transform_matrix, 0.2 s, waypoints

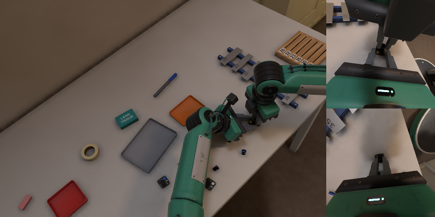R 628 -259 37, 2 -1 -100, -95 32 -2, 13. L 639 -240 17, -27 -77 -58, -95 32 1, 31. Camera 360 204 870, 51 -26 -82, -62 -77 -13
right matrix: -0.323 -0.946 0.018 0.628 -0.946 0.323 -0.006 -0.259 0.000 -0.019 -1.000 0.037; gripper: 0.013
left matrix: -0.184 -0.947 -0.265 0.639 -0.552 0.323 -0.769 -0.240 0.814 0.005 -0.581 0.017; gripper: 0.031

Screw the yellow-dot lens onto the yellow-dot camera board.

right matrix: -0.323 -0.946 0.017 0.628 -0.946 0.323 -0.005 -0.258 -0.001 -0.017 -1.000 0.036; gripper: 0.009
left matrix: -0.182 -0.947 -0.265 0.640 -0.553 0.321 -0.769 -0.240 0.813 0.006 -0.582 0.017; gripper: 0.046
